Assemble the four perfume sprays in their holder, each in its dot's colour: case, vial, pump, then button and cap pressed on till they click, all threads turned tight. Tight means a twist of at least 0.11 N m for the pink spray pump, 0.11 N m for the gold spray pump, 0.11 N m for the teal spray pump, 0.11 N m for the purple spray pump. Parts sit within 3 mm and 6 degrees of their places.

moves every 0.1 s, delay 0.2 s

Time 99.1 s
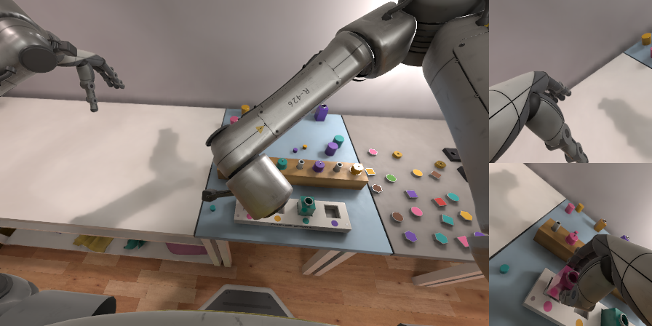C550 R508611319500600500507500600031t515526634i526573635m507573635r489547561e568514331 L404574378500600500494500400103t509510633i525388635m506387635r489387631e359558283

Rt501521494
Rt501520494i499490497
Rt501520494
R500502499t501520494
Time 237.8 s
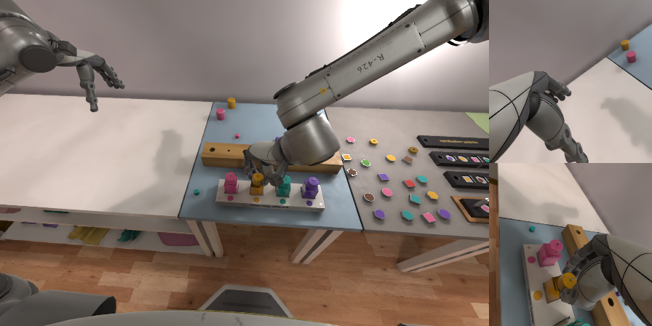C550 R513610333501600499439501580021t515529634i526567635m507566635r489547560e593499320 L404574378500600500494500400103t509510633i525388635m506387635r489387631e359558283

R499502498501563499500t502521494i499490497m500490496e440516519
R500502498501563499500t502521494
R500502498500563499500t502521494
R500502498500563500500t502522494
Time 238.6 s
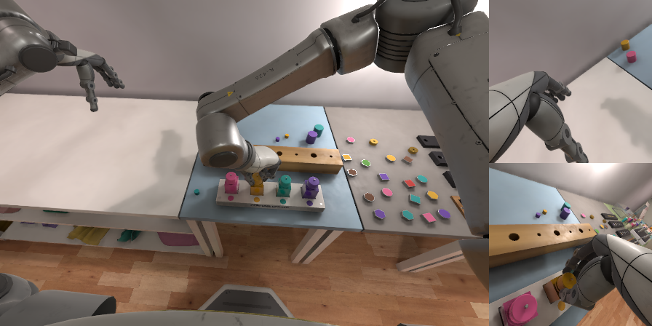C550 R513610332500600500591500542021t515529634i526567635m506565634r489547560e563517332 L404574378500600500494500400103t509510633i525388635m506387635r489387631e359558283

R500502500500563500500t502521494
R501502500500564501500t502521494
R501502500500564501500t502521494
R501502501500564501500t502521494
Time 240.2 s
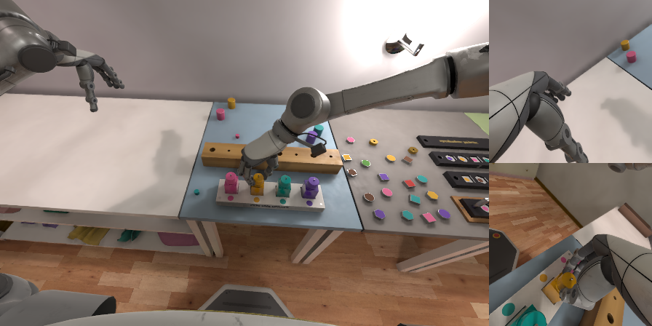C550 R513611333500600500403500477021t515529634i526568635m506566635r489547560e611525321 L404574378500600500494500400103t509510633i525388635m506387635r489387631e359558283

Rt503521494m500489495
Rt502516496i498492498m500492497
Rt501505499i499497499m500497499
Rt500499500i500501500m499500500
Rm500501500
R501500499500499500500i500501500
Rt500499500i500501500m500501500
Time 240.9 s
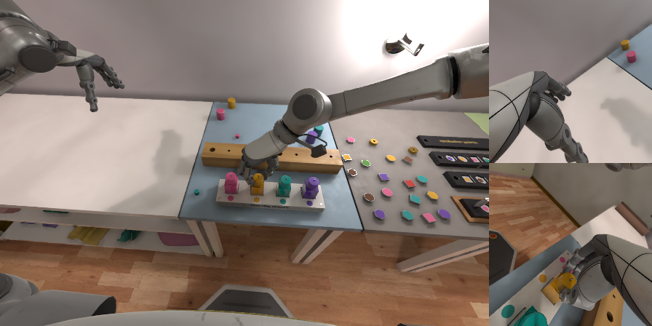C550 R513611332499600500403499477024t515527634i526569635m506566635r489547560e612524320 L404574378500600500494500400103t509510633i525388635m506387635r489387631e359558283

R501500499500498500500t500497500i500503500m500503500
R501498499500493500500t499494500i500508500m500510500r500499503
R501496499500484500500t499492500i500510500m500515500r500499505
R501497499500466499500t499495500m500510500r500499506
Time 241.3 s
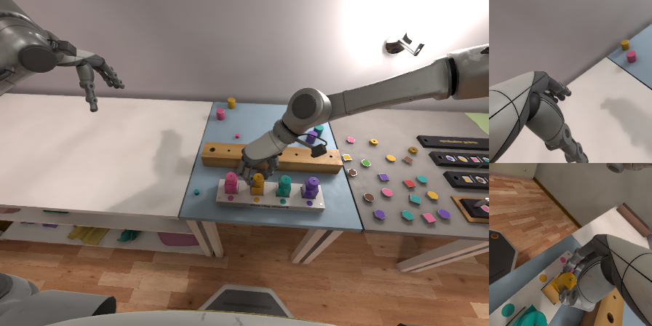C550 R513611332500600500403500475028t514526634i526571635m506569635r489547560e612525320 L404574378500600500494500400103t509510633i525388635m506387635r489387631e359558283

R500499499500449499500t500499500r500499506
R500500500500440500500r500499505e456517524
R500499499500438500500r500498504
R500498499500438500500r500499503
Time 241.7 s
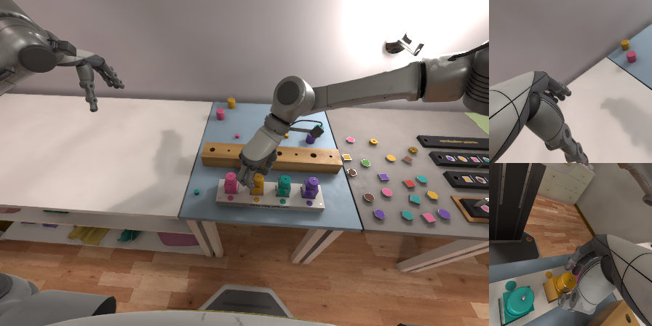C550 R513610332500600500430500429044t514520634i526580635m506581635r489545568e606532325 L404574378500600500494500400103t509510633i525388635m506387635r489387631e359558283

R500499498500439499500
R500499499501439499500
R501499499501438499500
R501499499501438499500e451487505
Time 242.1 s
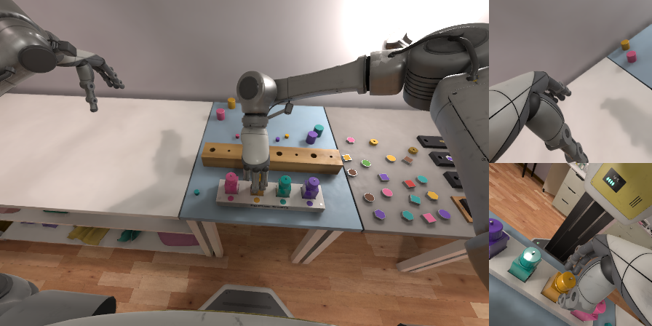C550 R513610332499600500509500400043t514521634i526580635m506581635r489544571e586534332 L404574378500600500494500400103t509510633i525388635m506387635r489387631e359558283

R501499499501438498500
R501499499502438499500
R501499499502438499500
R501499500501438499500e480476495
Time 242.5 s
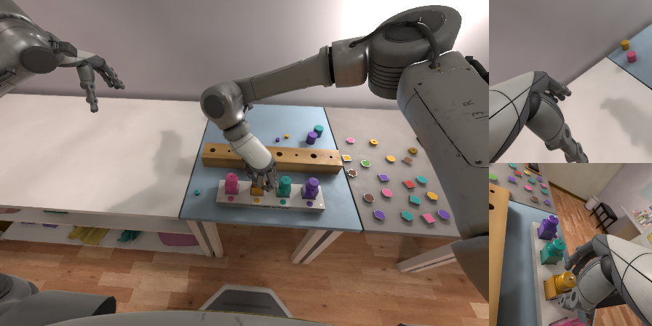C550 R513611332499600499582500443043t514521634i526580635m506581635r489544571e569530334 L404575378500600500494500400103t509510633i525388635m506387635r489387631e359558283

R501499499501438499500
R501499499501438500500
R501498499501438500500
R501499499501438500500
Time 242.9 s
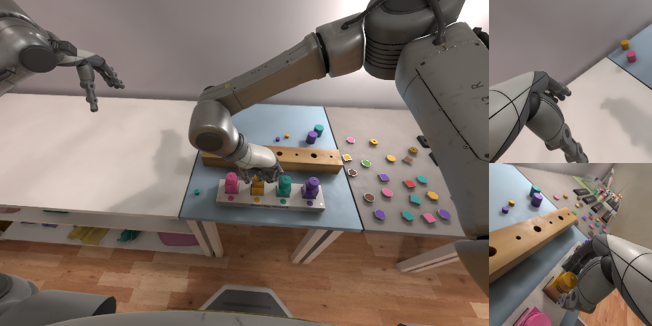C550 R514610332500600499596501527043t514521634i526580635m506581635r489544571e561520332 L404574378500600500494500400103t509510633i525388635m506387635r489387631e360558283

R501499499501439500500e524476491
R501499499501439500500
R501498499500439500500
R501498499500439501500e553485485
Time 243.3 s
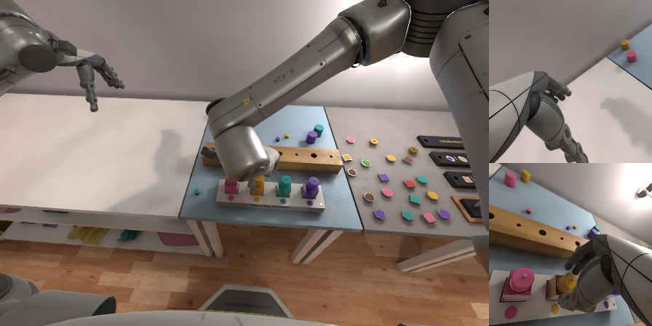C550 R513610332500600500541500591043t514521634i526580635m506581635r489544571e567511330 L404574378500600500494500400103t509510633i525388635m506387635r489387631e359558283

R502499499500439501500
R502499499500438501500e545482478
R501499499500439501500e524472478
R500499499499442502500
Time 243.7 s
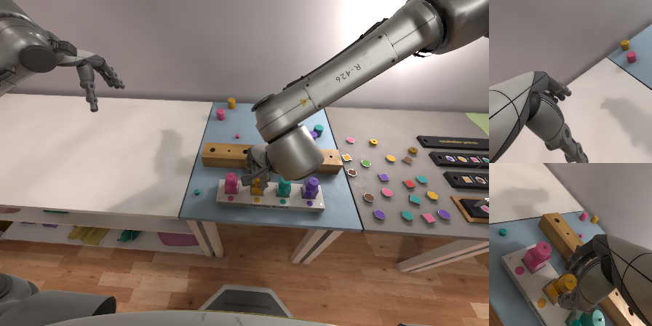C550 R513611332501600500457501590043t514521634i526580635m506581635r489544571e586504324 L404574378500600500494500400103t509510633i525388635m506387635r489387631e359558283

R499498499499445502500
R500497501500444502500
R501497501500442501500
R503498500499440499500
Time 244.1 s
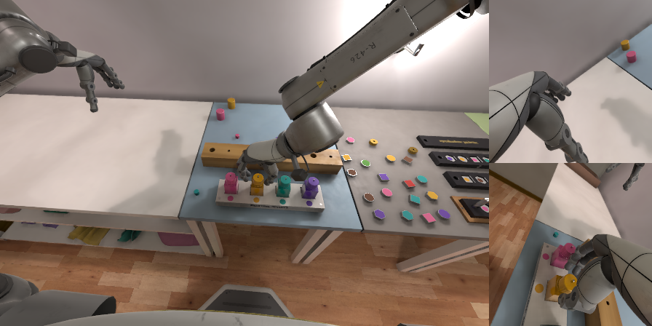C550 R512611332500600501404500529043t514521634i526580635m506581635r489544571e584490317 L404574378500600500494500400103t509510633i525388635m506387635r489387631e359558283

R504499500499440499500e451508506
R504500500499456499500
R502500500499480499500
hold
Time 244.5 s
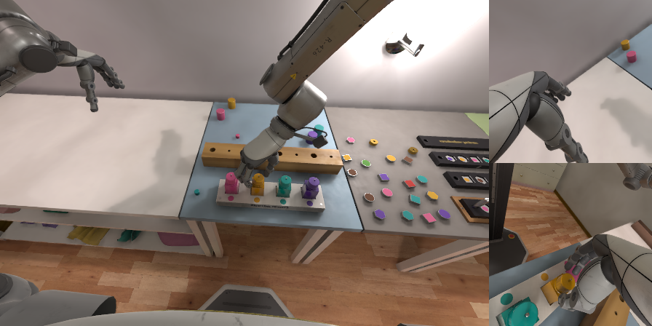C550 R513610332499600501414500448043t514521634i526580635m506581635r489544571e560484315 L404574378500600500494500400103t509510633i525388635m506387635r489387631e359558283

hold
Rt500501500i499499500
R500499499t501504500i499496500m501496500
Rt501507500i500492500m501493500
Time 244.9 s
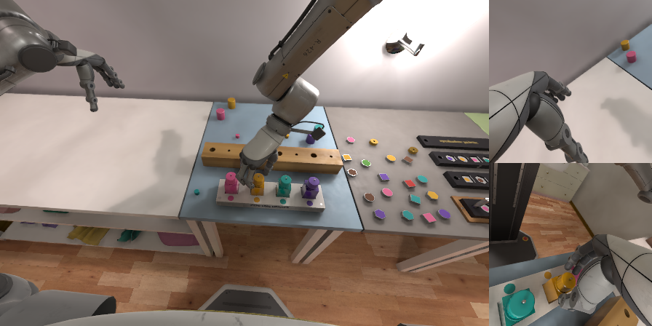C550 R513610332500600500419500441043t514521634i526580635m506581635r489544571e556485316 L404574378500600500494500400103t509510633i525388635m506387635r489387631e359558283

Rt502510500i500490500m500490500
R501499499500501500500t502511500i500489500m500489500
R501499499500502500500t502510500m500489500
R501500499500508500500t500502499i500498499m500500499
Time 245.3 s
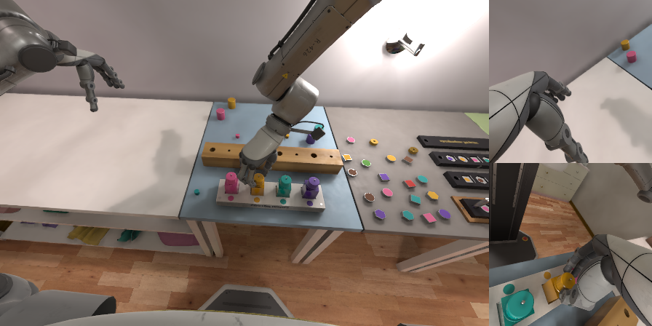C550 R513610332500600500419500441027t515529634i526571636m507573635r489544571e556485316 L404574378500600500494500400103t509510633i525388635m506387635r489387631e359558283

R501500499500517500500t501510497i499494498m500499498r500500498
R501500499500534501500t502518494i498492497m499496497r500500497
R501500499501550501500t502520494i498490497m499493497r500500497
R501500498501557501500t502521493i498487496m499491497r500500497
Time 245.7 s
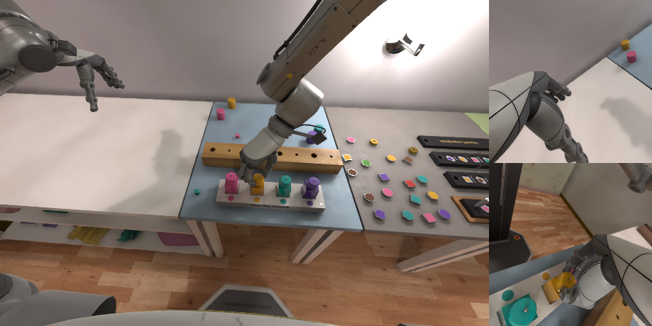C550 R513610332500600500410500456023t515530634i526570636m507569634r489544570e558485315 L404574378500600500494500400103t509510633i525388635m506387635r489387631e360558283

R500500498500556501500t502520494m500492497r500500497
R501501498499553500500t501520494r500500497e580542511
R503501498499551500500t501520494m500494498r500500497e567552514
R503500499500552500500t501520494r500501497e537550517
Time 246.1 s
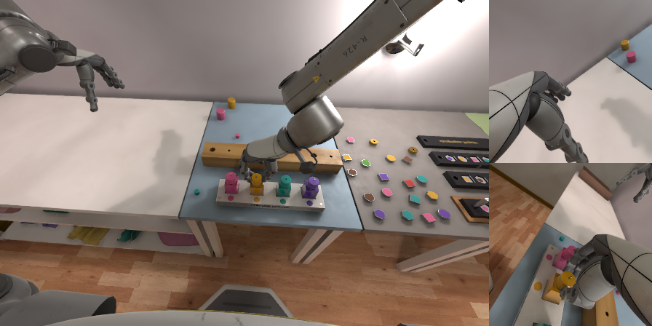C550 R513610333500600500405500532020t515532634i526570636m506567634r489544566e577485315 L404574378500600500494500400103t509510633i525388635m506387635r489387631e359558283

R499500499501557501500t501520494r500501497e501541522
R498500499501560500500t501520494r500501497
R499500499501562500500t501520494e451523523
R500500499501563500500t501520494r500501498e440513519
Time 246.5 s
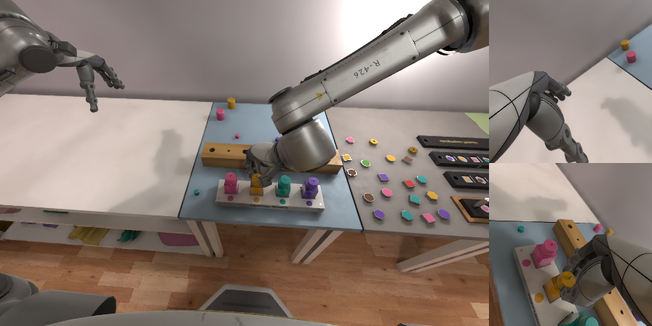C550 R513610332500600499454501589021t515531634i526570636m506567634r489545563e593503321 L403574378500600500494500400103t509510633i525388635m506387635r489387631e359558283

R500500499501563499500t501520494
R499500499501563499500t501520494r500501499e449517512
R499500499500562499500t501520494
R499500499500562499500t501520494
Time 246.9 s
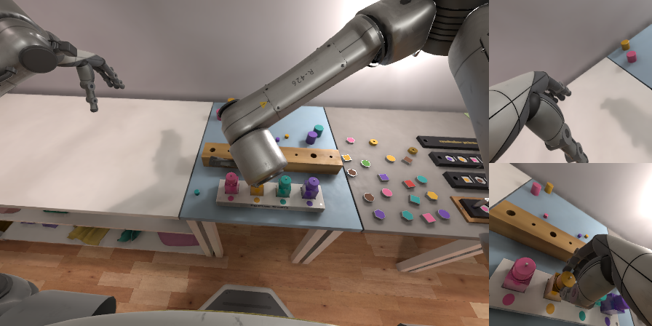C550 R514611332499600499539501592021t515531634i526570636m506567634r489546560e573510329 L404575378500600500494500400103t509510633i525388635m506387635r489387631e359558283

R500500499500563500500t501520494
R500500499500563500500t501520494e487516504
R500500500500563500500t501520494e494512503
R499500500500563500500t501520494i498487496
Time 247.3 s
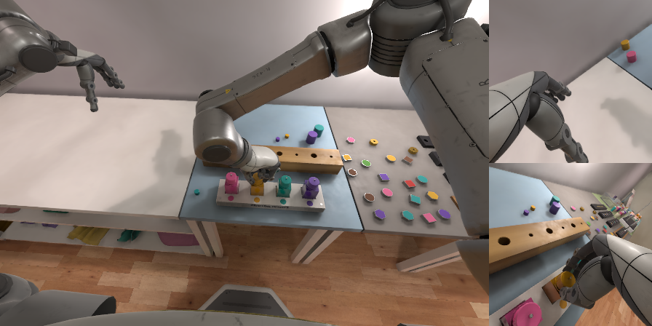C550 R514610332500600500596500528021t515531634i526570636m506567634r489546560e562519332 L404574378500600500494500400103t509510633i525388635m506387635r489387631e360558283

R500500500500563501500t501520494
R501500500500562501500t501520494e525519503
R501500500500562501500t500520494
R500500500500563501500t500520494
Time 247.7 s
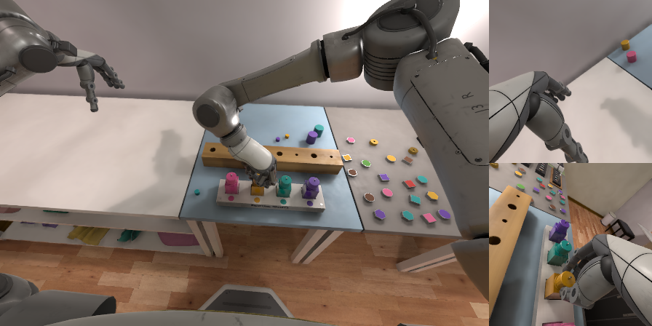C550 R514611332500600500583500444020t515531634i526570636m506567634r489546560e564525334 L404574378500600500494500400103t509510633i525388635m506387635r489387631e360558283

R501500500500563501500t500520494e549521496
R501500500500563501500t500520494
R501500500500563501500t500520494
R501500500500560501500t500520494
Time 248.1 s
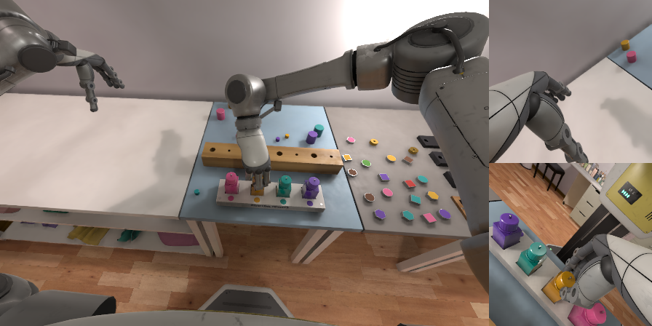C550 R513610332501600500510500400020t515531634i526570636m506567634r489546560e579531333 L404574378500600500494500400103t509510633i525388635m506387635r489387631e359558283

R501500500500553501500t500520494
R501500499500545501500t500521494i497487496
R501500499501539502500t500521494
R501499499501532502500t500521493
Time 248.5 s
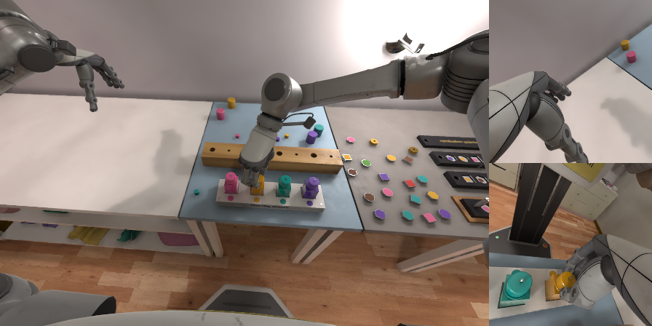C550 R513610332501600500436501423021t515531634i527569635m506567634r489546560e599533328 L404574378500600500494500400103t509510633i525388635m506387635r489387631e359558283

R500499500500519501500t500522493
R500499500500508501500t500522493i498490497
Rt500522493m500492497
Rt500522493
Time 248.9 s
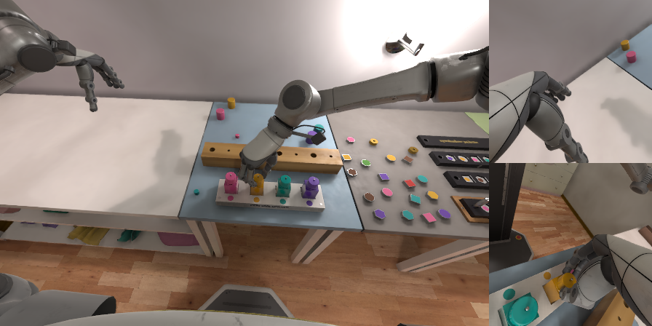C550 R513611332500600499413500450021t515530634i526568635m506568635r489546560e608530323 L404574378500600500494500400103t509510633i525388635m506387635r489387631e359558283

Rt500522493i497489496
Rt500514496i498493498m500495498
Rt500503500i499498500m500499500
R501499499500500500500t500499500i500501500m500501500
hold
Ri500501500m500501500
R501499499500500500500t500500499i500501500m500501500
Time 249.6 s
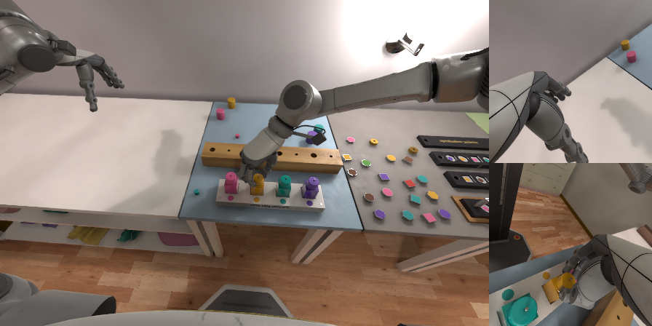C550 R513610332500600500413500451025t515528635i527570636m507569635r489546560e609530323 L404574378500600500494500400103t509510633i525388635m506387635r489387631e359558283

Rt500497500i500504500m500504500
R500497499500499500500t499493500i500509500m500507500r500498504
R500494499500498500500t499491500i499511500m500510500r500497507
R501488499501496500500t499492500i499510500m500510500r500498508
R500484502501490500500r500499506
R499483508500476500500r500500504
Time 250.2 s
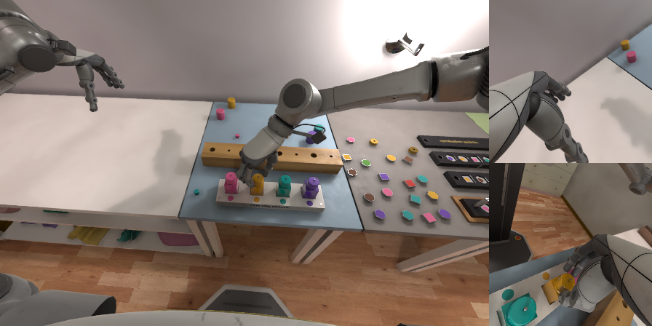C550 R513609332500600499414500449039t514522634i527578636m507577635r489544564e609530323 L404574378500600500494500400103t509510633i525388635m506387635r489387631e359558283

R497486514500461500500r500500503e462505519
R495488520500451500500
R493488523500447499500
R493489523500445499500
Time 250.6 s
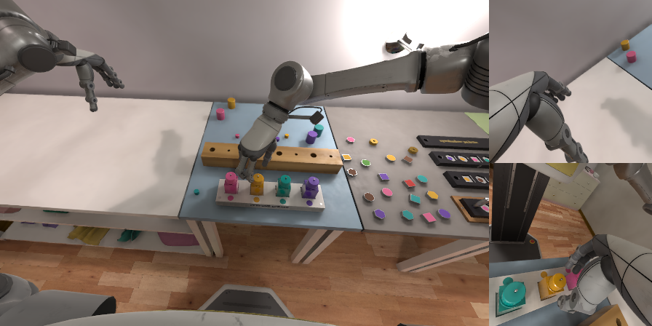C550 R512604336499600500434500425050t513518634i526584636m507583635r489543570e602529327 L404574378500600500494500400103t509510633i525388635m506387635r489387631e359558283

R494489523501445499500
R495490523501445499500
R494491524501445499500e439489503
R493492524501445499500e437474497
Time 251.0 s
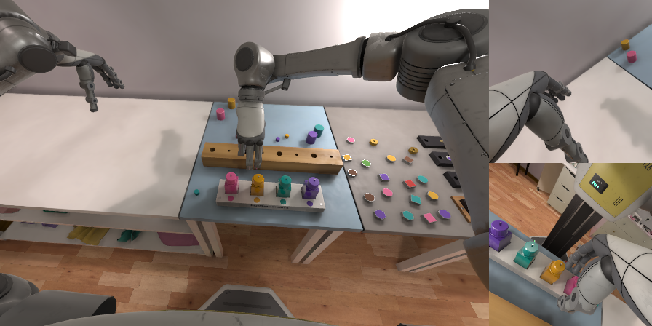C550 R510599345499600500503500400050t513517634i526584636m507583635r489543571e578530333 L404574378500600500494500400103t509510633i525388635m506387635r489387631e359558282

R493493525501445499500e442466491
R494494525502444499500e451464487
R495496525502445499500e465473488
R496498524502448499500e478481491
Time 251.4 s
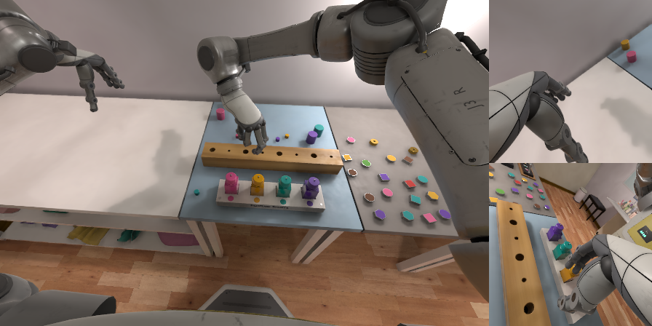C550 R507596356499600499572500431050t513517634i526584636m507583635r489543571e556521332 L404574378500600500494500400103t509510633i525388635m506387635r489387631e359558283

R496500522501453500500e489487494
R497501518501461500500e495490496
R498501513502472500500
R499500506502485500500
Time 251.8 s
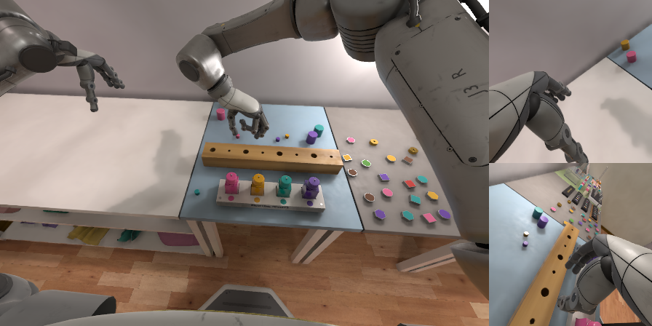C550 R504596366500600499600500496050t513517634i526584636m507583635r489543571e547512328 L404574378500600500494500400103t509510633i525388635m506387635r489387631e360558283

R500500501501495500500
hold
hold
hold
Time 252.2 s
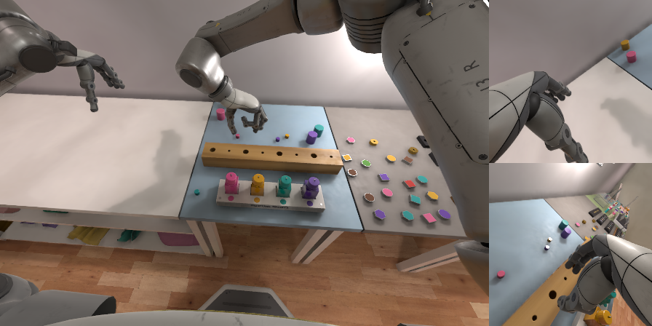C550 R503596369500600500598500522050t513517634i526584636m507583635r489543571e547509327 L404574378500600500494500400103t509510633i525388635m506387635r489387631e360558283

hold
R502499499
hold
R502499499
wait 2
